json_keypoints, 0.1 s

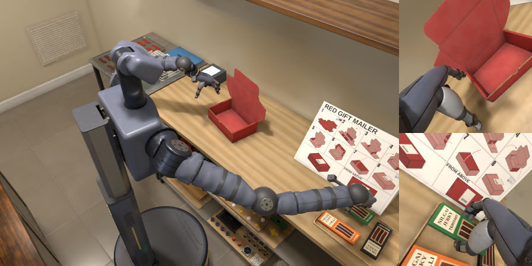R 652 -564 865, 0 0 -100, 99 16 0, 52, tips 15 13 124, 24 81 125, 6 81 125, -10 40 59, -21 40 54. L 496 263 953, 0 0 -100, -97 23 0, 96, tips 15 12 123, 23 -104 125, 6 -107 125, -10 -40 66, -22 -39 60. Base. Camera -174 -882 1975, 34 63 -70, 86 -51 -5
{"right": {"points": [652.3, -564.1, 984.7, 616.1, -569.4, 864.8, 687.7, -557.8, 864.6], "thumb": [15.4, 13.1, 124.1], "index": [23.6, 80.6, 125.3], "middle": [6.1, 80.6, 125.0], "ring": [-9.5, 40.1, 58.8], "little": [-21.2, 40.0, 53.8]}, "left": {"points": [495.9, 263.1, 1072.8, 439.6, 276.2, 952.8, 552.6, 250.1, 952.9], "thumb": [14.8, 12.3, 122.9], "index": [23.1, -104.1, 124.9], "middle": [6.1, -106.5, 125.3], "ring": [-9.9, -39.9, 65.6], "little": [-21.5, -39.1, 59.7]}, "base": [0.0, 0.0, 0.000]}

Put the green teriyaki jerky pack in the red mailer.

{"right": {"points": [644.8, -536.3, 1020.5, 615.7, -540.2, 900.6, 673.0, -531.5, 900.4], "thumb": [16.3, 30.7, 121.3], "index": [22.8, 72.0, 124.6], "middle": [6.0, 71.0, 123.2], "ring": [-9.6, 40.2, 58.2], "little": [-21.2, 40.9, 52.4]}, "left": {"points": [495.3, 263.6, 1073.0, 439.1, 276.7, 952.9, 552.1, 250.6, 953.1], "thumb": [14.7, 12.1, 123.5], "index": [23.3, -106.1, 124.6], "middle": [5.9, -106.7, 125.9], "ring": [-9.9, -39.9, 65.3], "little": [-21.2, -38.8, 59.5]}}
